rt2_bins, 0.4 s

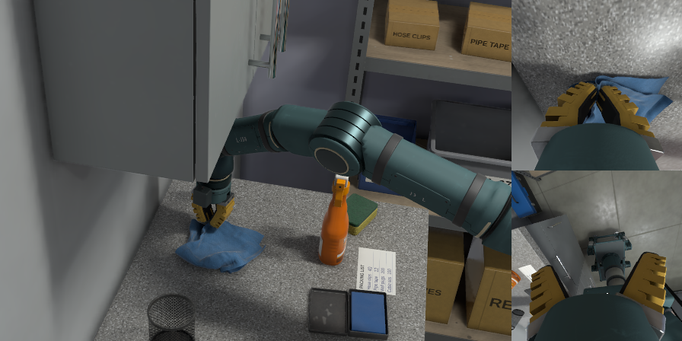R 459 75 248, 0 0 -100, 0 -100 0, 87. L 262 806 36, 0 3 -100, -16 -99 -3, 0. Camera -905 384 1058, 78 22 -59, 31 -95 5

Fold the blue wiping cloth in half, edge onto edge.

0 128 128 128 128 128 128 1 121 146 130 139 127 151 255
